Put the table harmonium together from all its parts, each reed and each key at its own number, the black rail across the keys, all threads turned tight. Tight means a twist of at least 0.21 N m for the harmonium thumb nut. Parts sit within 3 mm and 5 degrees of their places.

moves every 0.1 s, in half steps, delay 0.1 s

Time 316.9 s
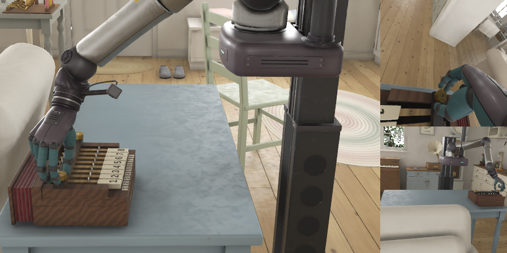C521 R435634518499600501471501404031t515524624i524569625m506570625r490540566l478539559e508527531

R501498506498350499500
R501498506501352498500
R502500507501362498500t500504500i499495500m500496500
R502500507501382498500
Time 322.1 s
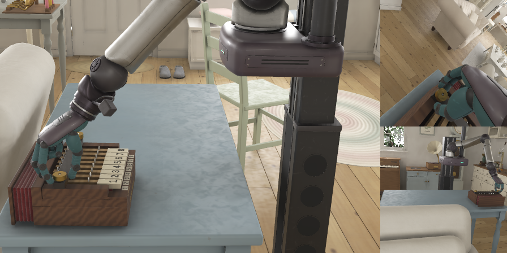C521 R435635518500600501410500456031t515524624i524569626m506570625r490540565l478540558e519518530

R500494503497352500500r500500501e422556515
R499496504497352500500l501500501
R501498506498352499500
R501498506498352499500
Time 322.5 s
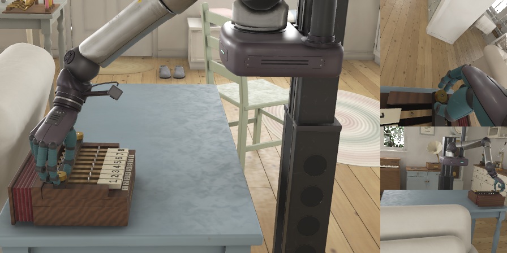C521 R435634518499600501466501406030t515524624i524569626m506570625r490540566l479540559e511527530

R501498506500352497500e409568540
R501498506501352498500
R501500506501352498500t500501500i499498500
R502500507501364498500t500505500i499494500m500496500
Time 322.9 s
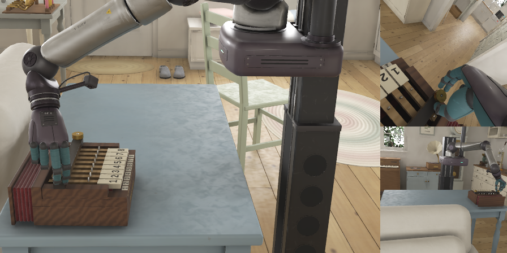C521 R435634517499600501532501405030t515524624i524569626m506570625r490540566l479540559e497535535

R502500507500386497500i500494500
R502498507500420497500t500505500i500495500m500496500
R502498504t500504500i500499499m500496500
R502498504500480500500t500505499i499495499m500498500
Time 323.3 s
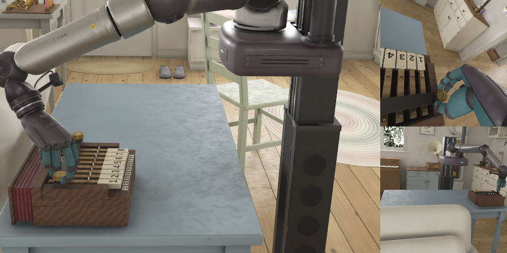C521 R435634518500600500585501447022t515528625i524565626m506566625r490540566l479540559e489545541

Rt501513496i499491498m500494498r500500497l500500498
Rt501515495i499491497m500494497
Ri499492497r500500497l501500497
R502498501i499491497m500492497r500500497
R502498501500514500500t500514496l501501498
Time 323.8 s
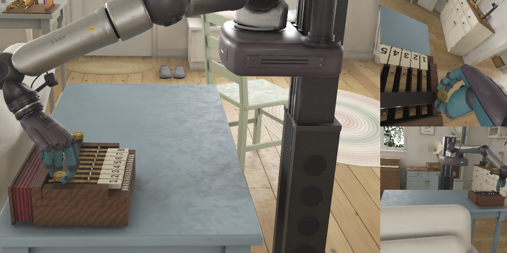C521 R435634518500600500587501451019t516530624i524563625m506565625r490540563l479540557e488547541

R502498501500534500500t500515496i498491498r500500497l500500498
R502496501499568502500
R503498502499600502500t501515496r500501497l500500498
R502498501499626502500e553438466
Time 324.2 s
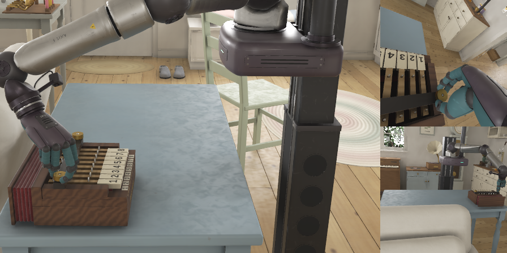C521 R435634518500600501580501440019t515530624i524563626m506565625r490540560l479540554e489544540

R502498504499638502500t502517495i498490497m499491497r500501497l500501498
R502498504500644500500l500501498
R502498504500646500500r500501498
R502498504500648500500l500501499e592442461
